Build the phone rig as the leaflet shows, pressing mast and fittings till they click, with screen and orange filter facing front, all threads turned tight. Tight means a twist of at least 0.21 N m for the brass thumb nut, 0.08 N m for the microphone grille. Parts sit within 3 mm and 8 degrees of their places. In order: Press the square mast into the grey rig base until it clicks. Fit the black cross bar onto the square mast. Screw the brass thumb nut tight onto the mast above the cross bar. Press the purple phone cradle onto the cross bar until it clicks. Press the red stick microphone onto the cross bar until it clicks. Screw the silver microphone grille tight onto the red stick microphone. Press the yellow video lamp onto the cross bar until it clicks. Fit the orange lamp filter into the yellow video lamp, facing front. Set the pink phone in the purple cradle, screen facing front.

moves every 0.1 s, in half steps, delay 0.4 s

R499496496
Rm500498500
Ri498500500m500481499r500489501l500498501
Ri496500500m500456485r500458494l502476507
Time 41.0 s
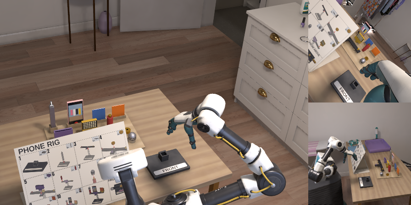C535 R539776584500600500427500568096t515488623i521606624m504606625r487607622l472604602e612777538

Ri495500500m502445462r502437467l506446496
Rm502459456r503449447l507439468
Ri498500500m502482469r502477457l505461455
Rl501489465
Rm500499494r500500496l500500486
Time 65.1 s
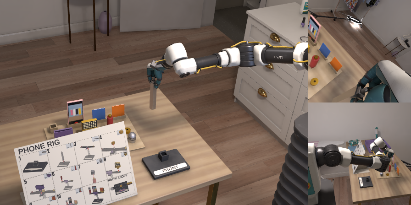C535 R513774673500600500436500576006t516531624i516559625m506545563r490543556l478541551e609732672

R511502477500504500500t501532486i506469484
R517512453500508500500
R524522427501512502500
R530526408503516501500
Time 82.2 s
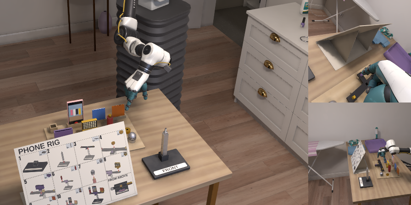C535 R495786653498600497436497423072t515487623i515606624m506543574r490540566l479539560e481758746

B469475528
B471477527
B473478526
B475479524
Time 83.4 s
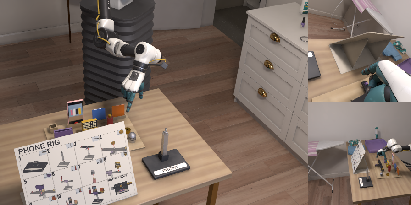C535 R493786652499600496456497410072t515487623i515606624m506543574r490540566l479539560e457758740

B491493508
B493495507
B495496505
B497498503
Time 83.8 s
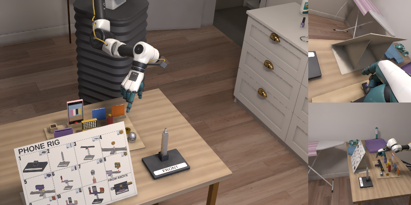C535 R493786652499600497460497409072t515487623i515606624m506543574r490540566l479539560e453758738

hold
hold
R484504497500492500500
R466516489500484500500
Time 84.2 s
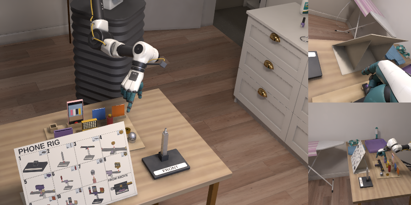C535 R493786652500600496461496408072t515487623i515606624m506543574r490540566l479539560e451758737

R444526482500476500500
R430532479502470499500
R423534478502464499500
R423534478502464499500
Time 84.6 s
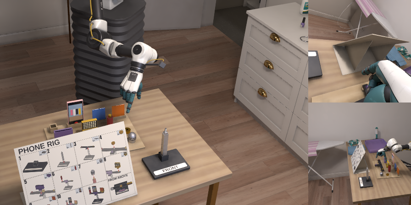C535 R491787652499600497465497406072t515487623i515606624m506543574r490540566l479539560e449758736

R423536478502464499500
R425534477500464500500
R424536475500464500500
R424536473502464499500
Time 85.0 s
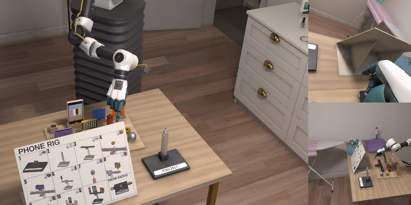C535 R477795646500600498487498401072t515487623i515606624m506543574r490540566l479539560e428754733

R422540474502464499500
R427542476500466500500
R442556481500474500500
R462564489500482500500
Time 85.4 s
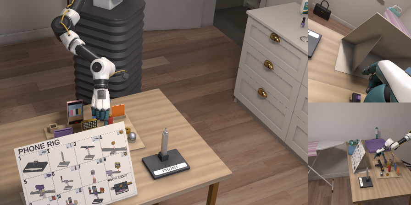C535 R461804641500600499513499401072t515487623i515606624m506543574r490540566l479539560e410742730

R482560498
R497542503499496503500
R502520506
hold
